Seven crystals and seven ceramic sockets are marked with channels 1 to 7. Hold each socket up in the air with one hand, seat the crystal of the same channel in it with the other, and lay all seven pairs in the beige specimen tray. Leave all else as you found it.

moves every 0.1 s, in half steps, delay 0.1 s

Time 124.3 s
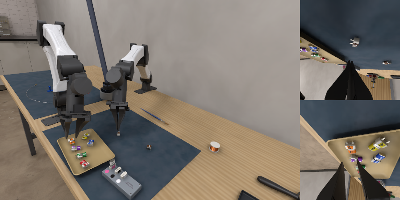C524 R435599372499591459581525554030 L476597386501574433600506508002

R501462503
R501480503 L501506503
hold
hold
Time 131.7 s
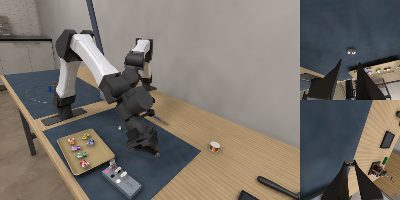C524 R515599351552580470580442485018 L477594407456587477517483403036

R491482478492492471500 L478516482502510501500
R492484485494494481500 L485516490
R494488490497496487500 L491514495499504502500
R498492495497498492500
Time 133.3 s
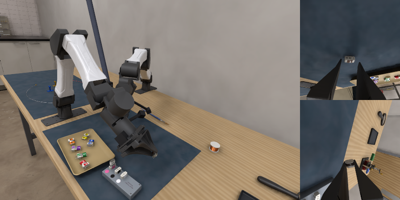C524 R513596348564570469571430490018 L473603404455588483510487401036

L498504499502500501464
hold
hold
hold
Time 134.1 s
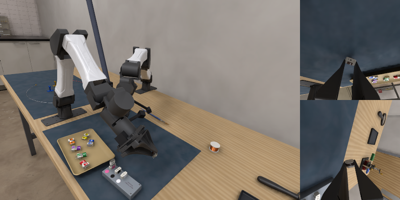C524 R513596348564570469571430490018 L476601404453586481516487402021

L548456506497468519500
L554462505495464522500
L553466502496464525500
L554468500495464527500
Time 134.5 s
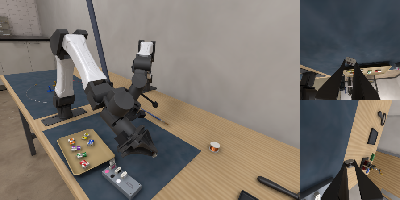C524 R513596348564570469571430490018 L485594406448580469538489408021

L552466499497466528500
L549466500499466529500
L547466499498468530500
L547466497497468532500
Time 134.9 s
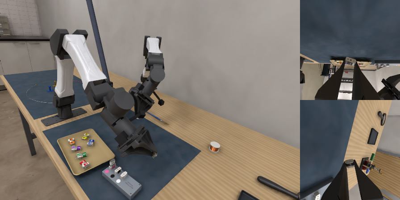C524 R513596348564570469571430490018 L495588405443569456559497419021

L545464491497470532500
L546462489499472533500
L544462489500474536500
L542460488499474538500
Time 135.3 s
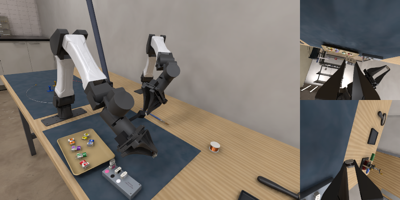C524 R513596348564570469571430490018 L504582404439557444572511432021

L539458489499476538500
L536456487499478538500
L534456486501480538500
L532454485500482540500
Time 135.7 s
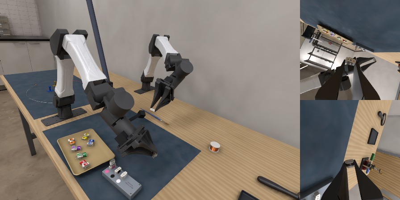C524 R513596348564570469571430490018 L511576402437544436577527443021

R505494503498498495500 L529456483500484540500
R509490509496496489500 L525460481501486543500
R509484518492494480500 L526462480502488544500
R511478528488492474500 L522464478502492544500
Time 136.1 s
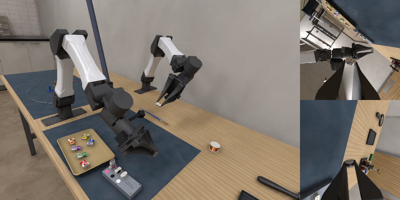C524 R514595349569565469567426493018 L517567398435525428572550452021

R512472538489490470500 L520464479503494542500
R511466544489488465500 L515464479503496542500
R504462549487486464500 L512466477503498542500
R497460555487486464500 L508472475503502542500
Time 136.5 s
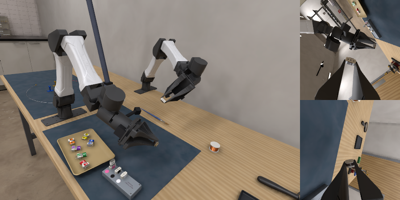C524 R515590357583547469550414504018 L520561393433508426557569456021

R491456558487486464500 L502476474506506541500
R488456559489484465500 L496480473506508541500
R485454560488484467500 L490484470507510539500
R481452564485482468500 L482492469508512538500
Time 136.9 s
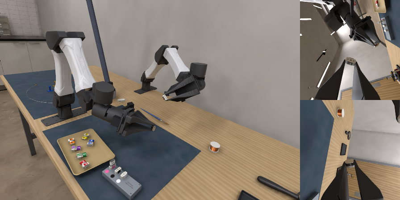C524 R513583368593526475530406515018 L520556387431492428535583458021

R477450567485482468500 L469500469510516534500
R475452568485482468500 L459510470511516530500
R480456557488484471500 L454516475510514525500
R488462541488486478500 L452520480508512520500
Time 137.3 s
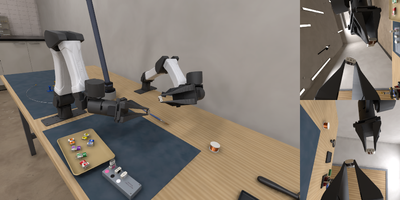C524 R509576378598507483511404525018 L514557382427484433516591461021

R500470522492490485500 L460518486504508513500
R509480509 L474512494
R511488501 L486506497501502503500
R507492499499498497500
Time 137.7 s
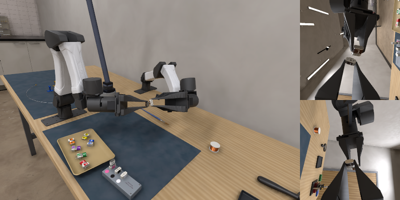C524 R510571382599498488502405530018 L508560380425480436507593463021

hold
hold
hold
L510504498501494498500
L521508495500490496500
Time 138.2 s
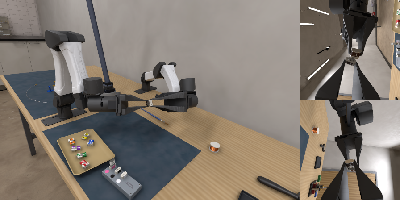C524 R510571381599498488501405530018 L508560380425480436507593463021

L525510481501482489500
L525512468500474482500
L518518464504470475500
L514526467506470470500
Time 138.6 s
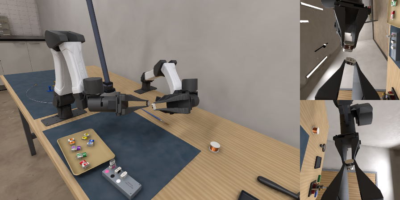C524 R510571381599498488501405530018 L511562377431485429516592465021

L511534474510474467500
L507540481511480465500
L505542491512484463500
L505544498514486460500
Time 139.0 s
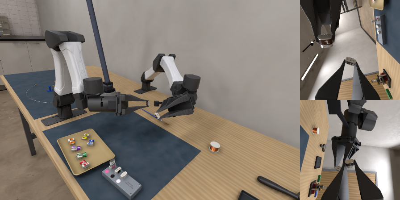C524 R510571381599498488501405530018 L513568372442502418540588474021

L504544504515490461500
L504546511518494460500
L503542520518498460500
L504538527518500460500
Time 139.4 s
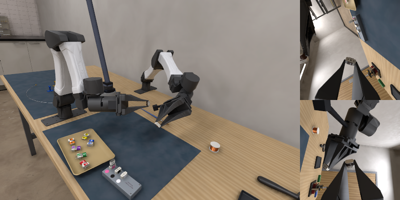C524 R510571381599498488501405530018 L514579373452527417565575487021

L506536532517504462500
L508534538517508462500
L504532545519510463500
L503530551519512463500
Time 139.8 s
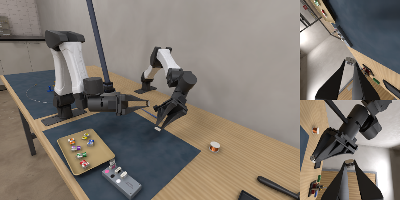C524 R510571381599498488501405530018 L515586380458548423581557492021

L502526553518516464500
L503526555520518465500
L504524558521520468500
L503520560521520468500
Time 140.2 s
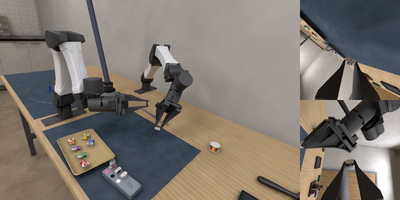C524 R510571381599498488501405530018 L515592390464566434591539489021

L502518564520524470500
L502514562521524472500
L503514555518522478500
L506510546514518480500
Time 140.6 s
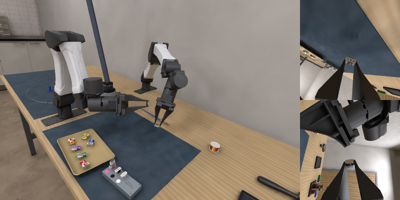C524 R510571381599498488501405530018 L516596401468580449595524479021

L504508531509514487500
L503508521506510492500
L500504513
L501500507502502496500
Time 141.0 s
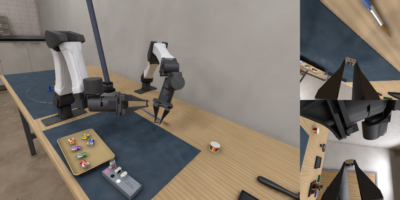C524 R510571381599498488501405530018 L516598406471585457594518472021

hold
hold
L501512503504500500500
L500526504509502500500
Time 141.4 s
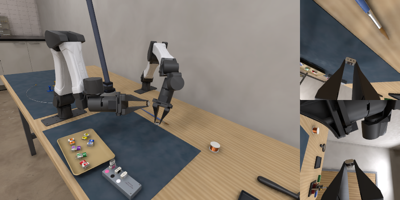C524 R510571381599498488501405530018 L516598407471586457594518472021

L501536503
L503538504
L502528501503500499500
L502520501503500499515
